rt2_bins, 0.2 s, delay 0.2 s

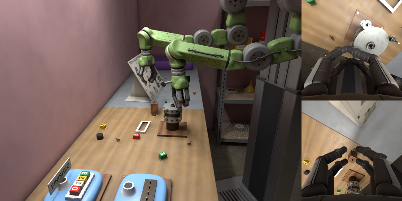R 502 -353 176, 0 0 -100, -99 -16 0, 20, tips 18 -18 146, 18 18 147, -18 18 146, -18 -18 146. L 424 2 151, -9 0 -100, 5 -100 0, 0, tips 19 -6 140, 18 -11 145, -18 -4 146, -18 5 145. Base. Camera 768 906 563, -20 -91 -37, -97 23 -4

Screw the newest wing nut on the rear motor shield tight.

0 128 128 128 128 128 128 214 128 128 128 128 128 128 128 128 128 128 128 128 129 128 134 128 128 128 208 128 146 133 128 107 136 128 104 137 128 151 137 128 128 128
